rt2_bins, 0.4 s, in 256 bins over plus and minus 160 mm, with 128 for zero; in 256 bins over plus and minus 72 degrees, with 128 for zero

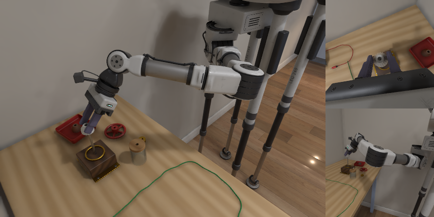R 855 126 1045, 64 7 -77, 10 -100 0, 37. Base. Camera 876 679 1502, -36 -69 -62, -88 47 -2

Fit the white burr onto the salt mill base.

0 128 128 106 128 128 128 189 128 128 128
